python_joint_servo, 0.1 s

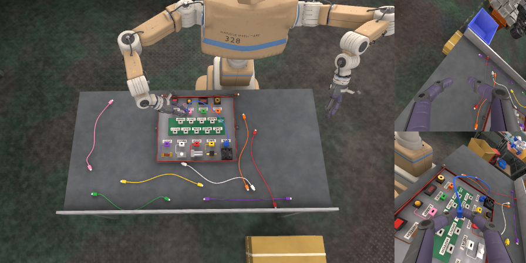R joints 94 59 -94 82 -68 46 89, 408 -284 168, -5 74 -67, 86 37 35, 5, tips 0 -12 146, 0 10 146. L joints 135 58 -112 121 -74 -4 -77, 464 349 282, 59 -2 -81, 53 -74 41, 28, tips 0 22 146, 0 -22 147. Torso joints 481. Base. Camera 968 -216 1437, -34 -1 -94, -1 100 0
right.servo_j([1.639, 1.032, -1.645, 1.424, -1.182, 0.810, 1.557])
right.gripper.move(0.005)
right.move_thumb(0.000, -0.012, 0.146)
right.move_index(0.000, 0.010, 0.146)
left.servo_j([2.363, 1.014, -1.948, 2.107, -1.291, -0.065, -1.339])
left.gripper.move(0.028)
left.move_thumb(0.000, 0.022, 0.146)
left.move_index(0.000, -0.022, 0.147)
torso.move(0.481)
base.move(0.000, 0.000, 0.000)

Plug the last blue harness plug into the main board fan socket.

right.servo_j([1.610, 1.015, -1.638, 1.393, -1.164, 0.822, 1.582])
right.gripper.move(0.000)
right.move_thumb(0.000, 0.000, 0.141)
right.move_index(0.000, -0.010, 0.136)
left.gripper.move(0.027)
